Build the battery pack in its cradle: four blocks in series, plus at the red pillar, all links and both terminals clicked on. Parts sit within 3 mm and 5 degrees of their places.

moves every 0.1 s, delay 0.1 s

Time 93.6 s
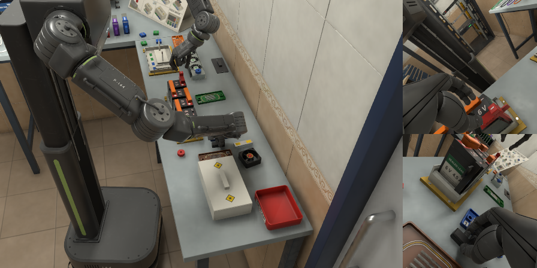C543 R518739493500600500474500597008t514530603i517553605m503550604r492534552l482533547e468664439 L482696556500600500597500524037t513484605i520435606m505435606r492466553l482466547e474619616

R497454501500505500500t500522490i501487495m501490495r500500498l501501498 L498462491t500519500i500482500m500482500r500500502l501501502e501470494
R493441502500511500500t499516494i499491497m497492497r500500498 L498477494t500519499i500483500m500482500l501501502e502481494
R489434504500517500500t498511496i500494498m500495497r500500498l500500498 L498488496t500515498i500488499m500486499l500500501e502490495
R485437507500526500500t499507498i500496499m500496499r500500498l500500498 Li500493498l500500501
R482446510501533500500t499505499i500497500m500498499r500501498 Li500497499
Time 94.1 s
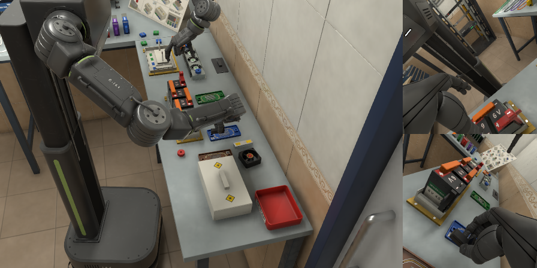C543 R516718494500600499490501599011t512529604i520552605m505552605r492533549l482534544e466655425 L482687554500600500597500524081t512509604i520412605m505411605r492466555l482467549e474611615

R479459511501538501500t500504499i500498499l500501499 Lm500499500
R478471512501540501500t500505498
R478482512501540501500t500504499r500502500l500501500
R478490513501540500500t500506498l500500501
R478495513501540500500t501512496i499495498m500494497
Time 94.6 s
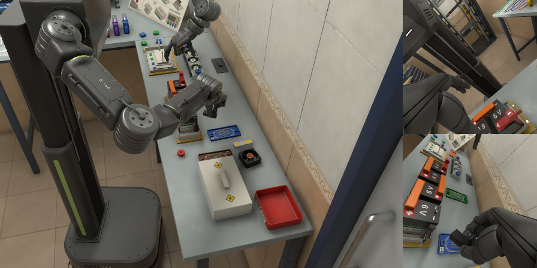C543 R508706498500600498541502591012t512527604i520552605m505552605r492536548l482535543e460651415 L482687554500600500597500524081t512511603i520411604m506410605r492466555l482467550e474611614

R479497513501541499500t502520492i499491497m500490495
R480499512501541499500t503523491i499489497m500489495
R480501512501542499500t503525489i498488496m499488494r499500499l500501499
R481503511501542499500
R481505511501540499500t503521491i498490496m499490495
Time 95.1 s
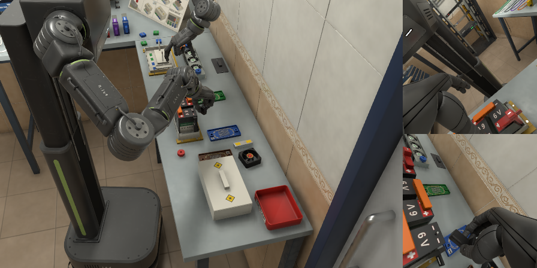C543 R500707503499600499583501556009t512529604i519551605m505551604r491536548l482535543e457660418 L482687554500600500597500524081t512511603i520411604m506410605r492466555l482467550e474611614

R484509509501534499500t502517493i499492497m500491496
R487512507500526499500t502514495i499493498m500493497e500520521
R492511505500517499500t501512496i499494498m500494498e502511514
Rt501510496i500495498
Rt501509497m500495498
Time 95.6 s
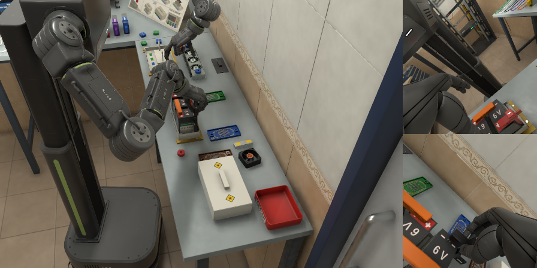C543 R496710506500600500597500525010t512529604i519552605m505552605r491536547l482535543e456668425 L482687554500600500597500524081t512511603i520411604m506410605r492466555l482467550e474611614

Ri500496499
Rt501513496i499494499m500493497
Rt502518493i498492497m500491496
R498500499
R498502499t502516494i499492497
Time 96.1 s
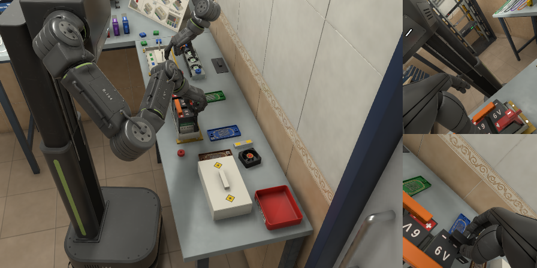C543 R496711506500600500597500524010t512529604i519551605m506551605r491536547l482535543e456668426 L482687554500600500597500524081t512511603i520411604m506410605r492466555l482467550e474611614

R497505499t502515495
R497507499t502516494
R497508499
R498506499t502515495i499493498m499492497
Rt502514495i499494498
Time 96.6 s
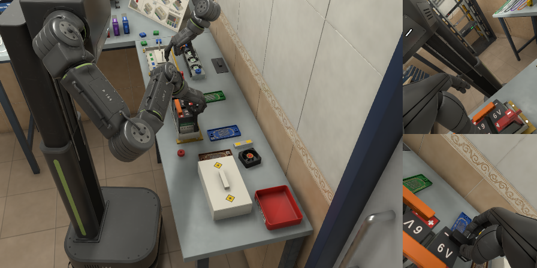C543 R495713505500600500597500524010t512529604i520551605m506551605r491536547l482535543e455669425 L482687554500600500597500524081t512511603i520411604m506410605r492466555l482467550e474611614

Rt502513496
Rt502512496m499493497
Rt502511497i499495499
Rm499494498
Rt501508497i499497499m500496498
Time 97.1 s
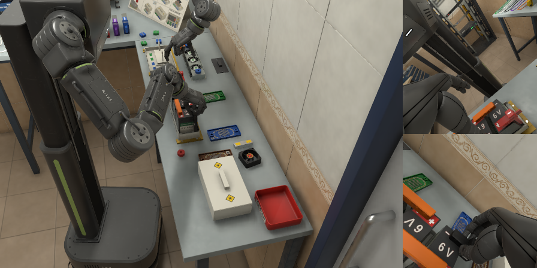C543 R495714505500600500597500524011t513528604i520551605m505551605r491536547l482535543e455669425 L482687554500600500597500524081t512511603i520411604m506410605r492466555l482467550e474611614

R499501500t500503499i500499499m500499499
R499502500t500499500i500500499m500501500
Rt500499500i500501500m500501500
R499499499t500498500i500502500m500502500
R500485495t500498500i500503500m500503500e507489495
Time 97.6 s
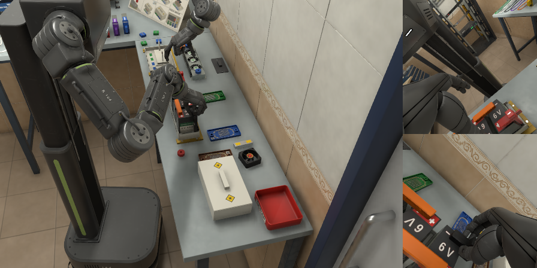C543 R495714505500600500597500524014t513526604i520553605m505553605r491536547l482535543e455670425 L482687554500600500597500524081t512511603i520411604m506410605r492466555l482467550e474611614

R501472492500500501500t500497500m500503500e517472489
R501472492t500497500r500500501l500499502e518470490
Rr501497503
Ri500501500r500498505l501498504
Rm500501500r500499503l500500503
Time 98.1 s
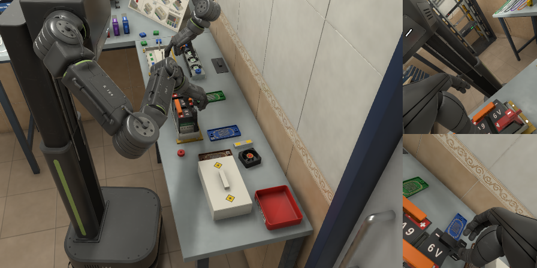C543 R496706503499600500597501524020t513523604i520555605m505556605r492534550l482534545e459662422 L482687554500600500597500524081t512511603i520411604m506410605r492466555l482467550e474611614

Ri500501501r500500502l500500503
Rr500500502l500500502
Rt500502500i500499500m500498500r500500504l501499503
Rt500504501i500495500m500496501
R499500500i500495500e504495500
R499501500t500504500i500495500m500495500e506492499
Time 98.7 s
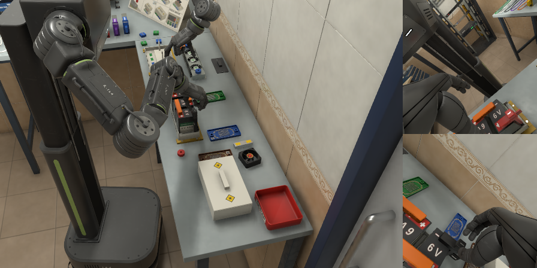C543 R496706503499600500597501524017t513525605i520554605m505554605r491534555l482533550e460661422 L482687554500600500597500524081t512511603i520411604m506410605r492466555l482467550e474611614

Rt500506500i500495500m500494500e506491499
R498502499t500506498i499498499m500497499
R499502499t502519493i498491497m499492496r500500498l500500498
R498505500t500505499i499498500m500497499r500500499l500500499
R499509500t502516493i499491497m499491496r500500498l500500499
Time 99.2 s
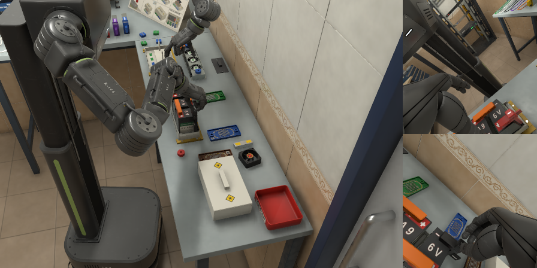C543 R496707503499600500597501524001t513534603i519548604m505548604r491534555l482533550e461659422 L482687554500600500597500524081t512511603i520411604m506410605r492466555l482467550e474611614

R499511500t502517491i498490496m500491496r500500498l501500498
R498513500t500494502i501502501m500503502r500500501l500500501
R497513499t500495502i500502501m500503502r500500501l501500500
Rt499492503i502503502m500504502r500500502l500500502
Rt499492503i502504503
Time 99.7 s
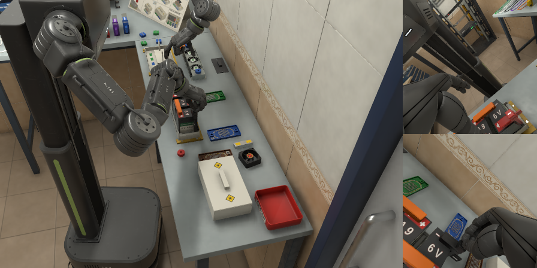C543 R496708503501600501597499524000t513538602i519544604m505544604r492534554l482533549e460660422 L482687554500600500597500524081t512511603i520411604m506410605r492466555l482467550e474611614

Rt499494502i502505502
Rt500503499i500501500m500498499r500500499l500500499
Rt501510497i500498499m500495498r500500497l500500498
R497511500t501508497r500500498
R497503500t501502499i500501500m499500500e503498501
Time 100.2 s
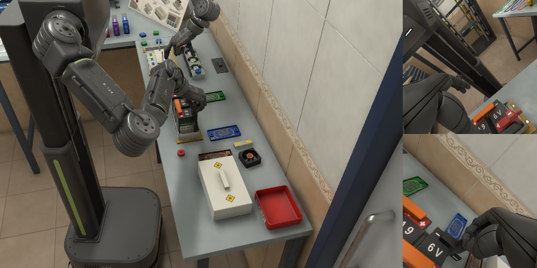C543 R496708503501600501597499524000t513538602i519545604m505544603r492534553l482533549e460660422 L482687554500600500597500524081t512511603i520411604m506410605r492466555l482467550e474611614

R498496500t500492501i500507501m500508501r500500501l501500501e507491500
R498493500t499485502i501511501m500512501r500500502l500500501e509487500 L500499501
Rt499484503i501512502m500511502l500500502e508487500
R498494500i501507501m500507501
R497499501r500500501
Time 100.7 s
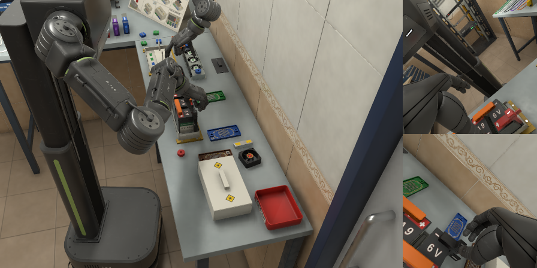C543 R496707503499600500597501524020t512523605i520557605m505556605r492534555l482533550e463656422 L482687554500600500597500524081t512511603i520411604m506410605r492466555l482467550e474611615

R496512505t500499500
R496523509
R497523508i500499500
hold
R498506502
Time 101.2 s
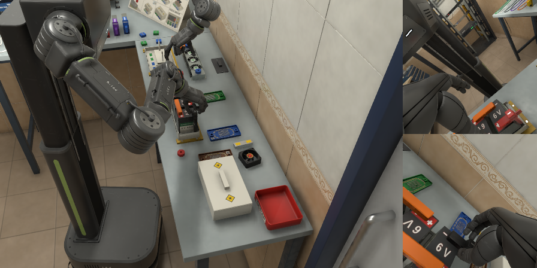C543 R495713505499600500597501524022t512523605i520557605m505557605r492534556l482533550e462660425 L482687554500600500597500524081t512511603i520411604m506410605r492466555l482467550e474611615

hold
hold
hold
R499502500t500504500i500497500m500497500
R499504500t500505500i500495500m500495500
Ri500495500m500495500
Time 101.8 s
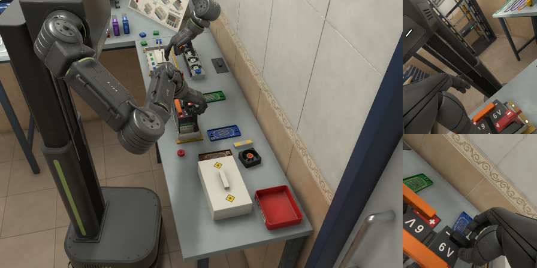C543 R495714506499600500597501524019t512524605i520555605m505556605r492534556l482533550e462660425 L482687554500600500597500524081t512511603i520411604m506410605r492466555l482467550e474611615

R499502500t500503499i500498499m500499499
Rt501507498i499497499m500498499r500500498l500500498
Rt501508498m500498499l501500498
R499497500t501507498m500497499r500500497
R499495500i499496499l501500498
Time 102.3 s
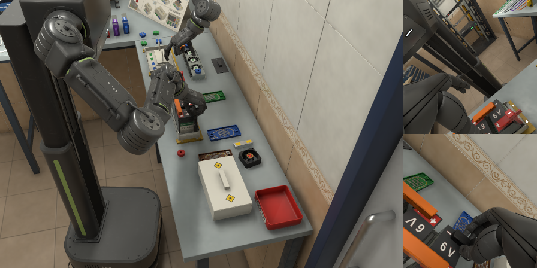C543 R495714506499600500597501524012t513528604i520552605m505553605r492534553l482533549e462661425 L482687554500600500597500524081t512511603i520411604m506410605r492466555l482467550e474611615

Rm500497499r500500498
Rr500500498l500500498
Ri500496499r500500498l500500498
hold
R499497500t500507498r500501498l500501498
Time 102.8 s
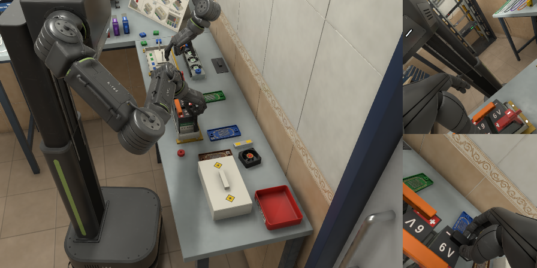C543 R495714506499600500597501524012t513528604i520552605m505552605r492533551l482533546e462661425 L482687554500600500597500524081t512511603i520411604m506410605r492466555l482467550e474611615

hold
Rt500505498i499497499
R499498500t500502500i500499500m500499500r500499501l500499501
Rt500499500i500501500m500501500r500499501l500499501
R499490500t500499500i500502500m500502500
R499480500t500498500i500502500m500503500e508488499
R500464502t500498500i500503500m500503500e517473500
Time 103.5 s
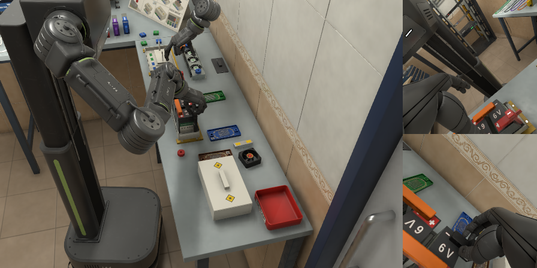C543 R495713506499600500597501524014t512526605i520553605m505553605r492533550l482533545e462660425 L482687554500600500597500524081t512511603i520411604m506410605r492466555l482467550e474611615

R501450504t500492500i500507500m500507500r500500502l500500501e529450503
R501441506t500487500i500512500m500512500r500500503l500500503e534433506
R501438506t500483500i500516500m500516500e532425509
R500446505t500482500i500517500m500518500r500501503e523435507
R500456504t500481500i500518500m500518500l500500501e515447507
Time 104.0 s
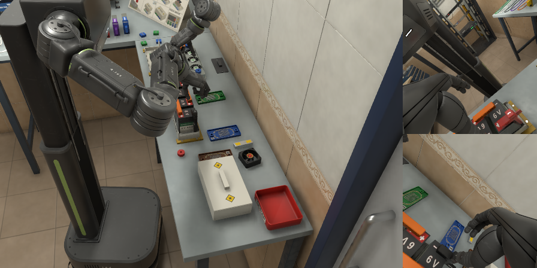C543 R496692508500600500597500524044t512511605i520568606m505569605r492533553l482533548e474637426 L482687554500600500597500524081t512511603i520411604m506410605r492466555l482467550e474611615

R499472503t501482499i500517499m500518500r500500502l500500501e508467504
Rt501487498i500512498e504483503
Rl501500501
Rt500497499i500503499
hold
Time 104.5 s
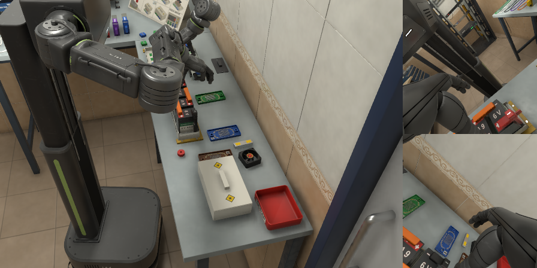C543 R496683509499600500597501524081t513490603i520588604m506589605r492533555l482533549e476629428 L482687554500600500597500524081t512511603i520411604m506410605r492466555l482467550e474611615

hold
hold
hold
hold
hold
